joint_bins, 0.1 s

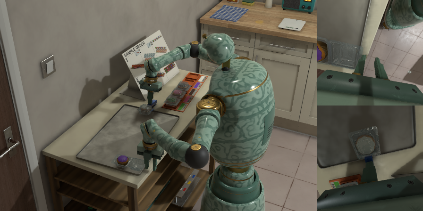R joints 105 20 -96 88 124 -92 1, 536 -38 53, 0 16 -99, 100 5 1, 0. L joints 101 109 -96 139 116 -101 -23, 285 427 27, 1 -1 -100, -99 -10 -1, 26. Torso joints 238. Base. Camera -432 1733 1275, 39 -76 -53, -89 -45 -1

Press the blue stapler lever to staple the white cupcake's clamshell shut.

131 129 129 130 131 126 129 0 131 127 137 127 141 117 133 61 128 128 128 128
